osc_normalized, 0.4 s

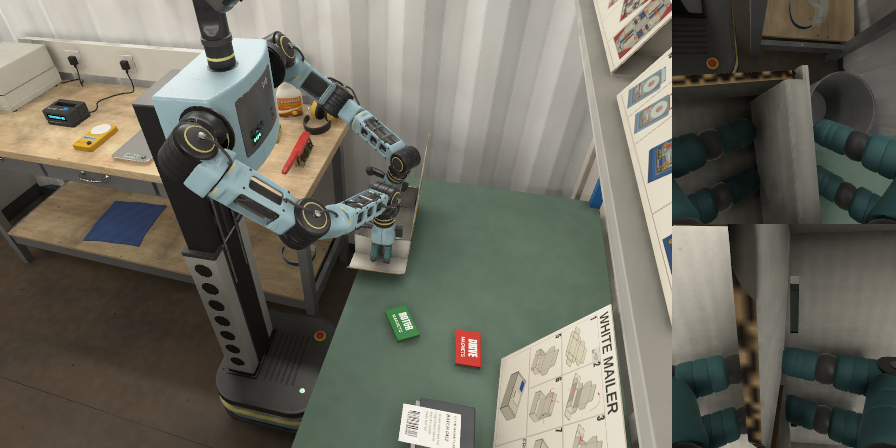R 406 35 853, 0 -8 -100, -1 100 -8, 0, tips 19 -9 106, 19 4 104, -19 6 104, -19 -6 104. L 357 282 868, -35 22 -91, 9 98 20, 32, tips 19 24 109, 19 -24 109, -19 -23 107, -19 24 109. Base. Camera 563 -888 1846, -22 71 -67, 97 25 -6

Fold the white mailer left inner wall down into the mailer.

[0.000, 0.005, 0.000, 0.000, 0.000, 0.000, 1.00, 0.000, 0.000, 0.000, 0.000, 0.000, 0.000, 0.000, 0.000, 0.000, 0.000, 0.000, 0.000, -0.005, -0.042, 0.101, -0.190, 0.000, 0.072, 0.41, 0.000, 0.000, 0.000, 0.000, 0.000, 0.000, 0.000, -0.009, 0.003, 0.000, 0.000, 0.000, 0.000, 0.000, 0.000]
